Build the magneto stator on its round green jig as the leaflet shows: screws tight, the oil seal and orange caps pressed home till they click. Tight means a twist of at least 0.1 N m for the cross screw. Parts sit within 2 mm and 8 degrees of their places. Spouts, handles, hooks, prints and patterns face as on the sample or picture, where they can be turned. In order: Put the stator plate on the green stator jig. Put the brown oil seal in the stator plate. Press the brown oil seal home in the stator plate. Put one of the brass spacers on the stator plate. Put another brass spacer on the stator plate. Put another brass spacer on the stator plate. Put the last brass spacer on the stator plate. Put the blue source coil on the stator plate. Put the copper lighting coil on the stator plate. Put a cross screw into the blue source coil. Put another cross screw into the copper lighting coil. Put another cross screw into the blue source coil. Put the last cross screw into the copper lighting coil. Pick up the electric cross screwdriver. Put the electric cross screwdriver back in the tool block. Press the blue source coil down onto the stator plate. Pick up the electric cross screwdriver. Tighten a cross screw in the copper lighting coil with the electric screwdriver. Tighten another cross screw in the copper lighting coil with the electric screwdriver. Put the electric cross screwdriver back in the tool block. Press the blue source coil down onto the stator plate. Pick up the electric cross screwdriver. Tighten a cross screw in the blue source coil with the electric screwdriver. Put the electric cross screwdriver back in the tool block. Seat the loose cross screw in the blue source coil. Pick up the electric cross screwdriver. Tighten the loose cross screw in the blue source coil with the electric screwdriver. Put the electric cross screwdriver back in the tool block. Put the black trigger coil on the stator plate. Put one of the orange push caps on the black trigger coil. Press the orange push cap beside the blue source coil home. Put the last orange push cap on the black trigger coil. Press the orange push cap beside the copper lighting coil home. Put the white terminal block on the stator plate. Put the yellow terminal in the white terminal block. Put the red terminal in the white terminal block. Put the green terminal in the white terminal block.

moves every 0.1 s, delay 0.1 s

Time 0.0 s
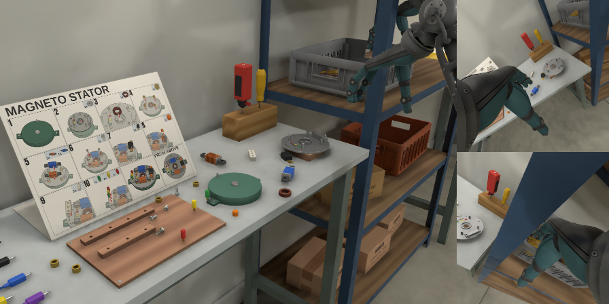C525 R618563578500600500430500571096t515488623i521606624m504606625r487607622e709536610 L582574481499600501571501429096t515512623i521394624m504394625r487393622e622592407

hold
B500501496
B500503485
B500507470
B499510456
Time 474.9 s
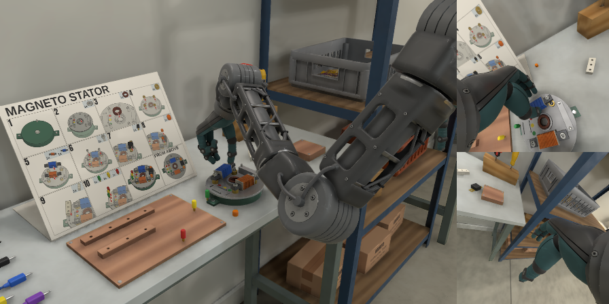C525 R624606507500600500474500597086t515496625i524597625m506598625r490540566e714538517 L493614493519598496579482441032t515477624i524429625m506429625r490460566e533593399

L499502498
L499502498
L499502499
hold
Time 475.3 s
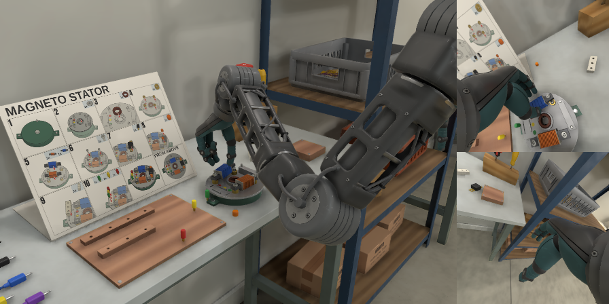C525 R624606507500600500474500597086t515496625i524597625m506598625r490540566e714538517 L493615492519598496579483441032t515477624i524429625m506429625r490460566e533593398

hold
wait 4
L501503500
L501507500
L502509499
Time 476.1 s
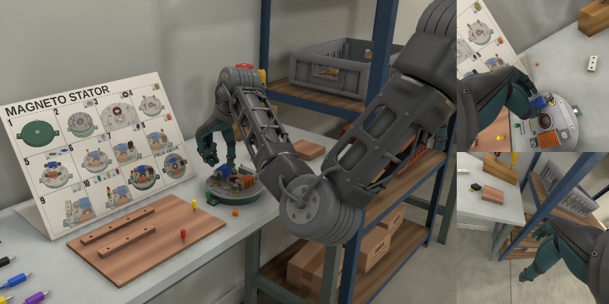C525 R624606507500600500474500597086t515496625i524597625m506598625r490540566e714538517 L493616492519598496579482441032t515477624i524429625m506429625r490460566e533593398

L502508499
L501506500
L501504500
hold
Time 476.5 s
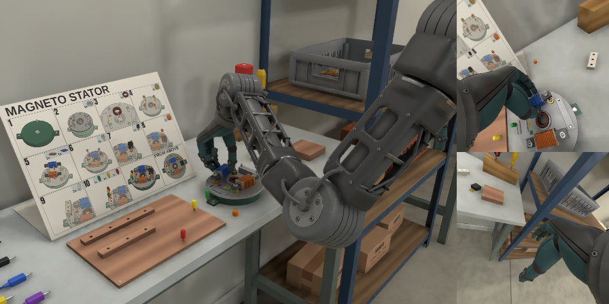C525 R624606507500600500474500597086t515496625i524597625m506598625r490540566e714538517 L494619492519598496579482441032t515477624i524429625m506429625r490460566e534594397

L500501500
hold
L500500500
hold
hold
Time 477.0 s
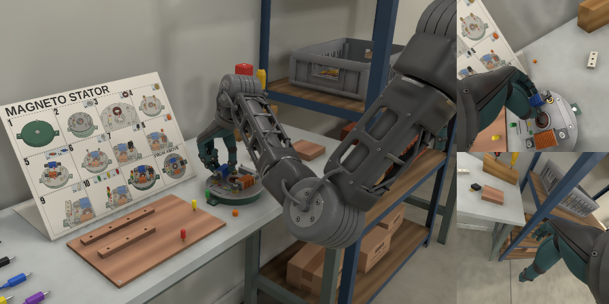C525 R624606507500600500474500597086t515496625i524597625m506598625r490540566e714538517 L494619492519598496579483441032t515477624i524429625m506429625r490460566e534594397

hold
hold
hold
L500501500
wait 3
Lt500496500i500504500m500505500
hold
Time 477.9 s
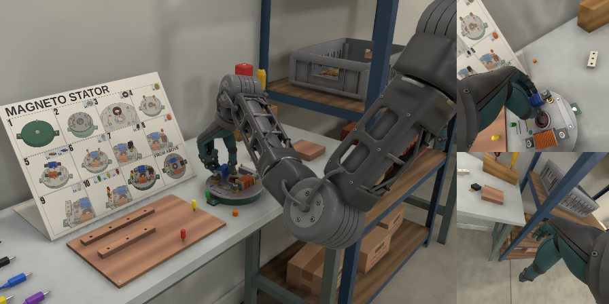C525 R624606507500600500474500597086t515496625i524597625m506598625r490540566e714538517 L494619492519598496579482441031t515476624i524430625m506430625r490460566e535594397

Lt500496500i500504500m500505500
Lt500497500i500504500m500505500
Lt500497500i500504500m500505500
Lt500497500i500505500m500499500
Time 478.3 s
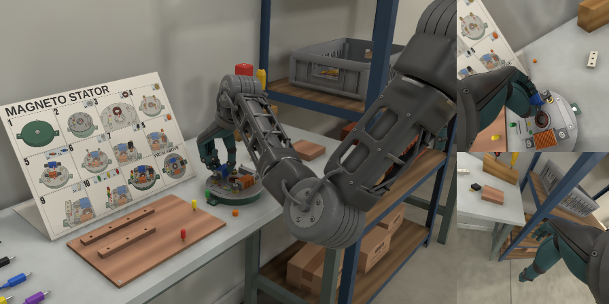C525 R624606507500600500474500597086t515496625i524597625m506598625r490540566e714538517 L494619492519598496579483441022t515472624i524435625m506435626r490460566e535594397

Lt500499500i500501500m500501500
Lt501495499i500501500m500503499r500500499
Lt501493498i499502499m500505498r500500497
Lt501492498i499504498m500505498
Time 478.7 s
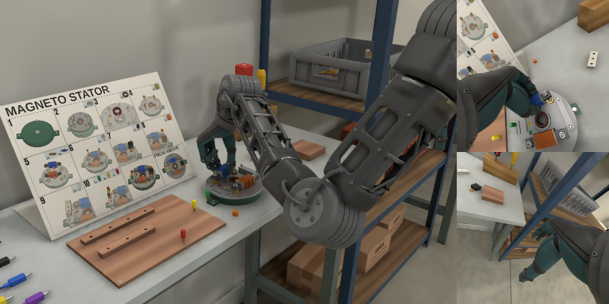C525 R624606507500600500474500597086t515496625i524597625m506598625r490540566e714538517 L494619492519598496579483441021t515471624i524436626m506436626r490460565e534594397

Li499504499r500500497
Lr500500497
hold
Li500504499r500500497
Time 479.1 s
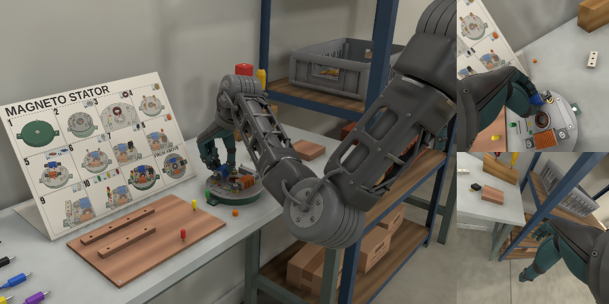C525 R624606507500600500474500597086t515496625i524597625m506598625r490540566e714538517 L494619492519598496579483441020t515471624i523436625m507436625r490460561e535594397

hold
hold
Lr500499498
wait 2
L500499499501500501500
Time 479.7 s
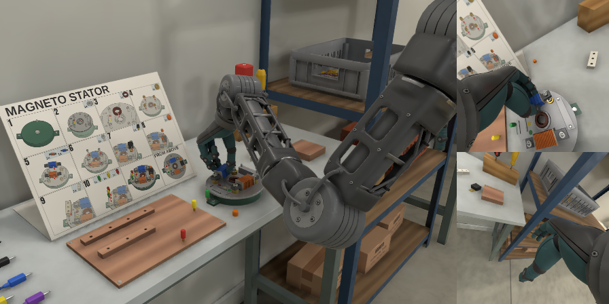C525 R624606507500600500474500597086t515496625i524597625m506598625r490540566e714538517 L494619492519598496579483441020t515471624i524436625m507436625r490459558e535594397

L501499499503500502500
L501498498505500502500
L501498498506500502500
L501498499506500502500
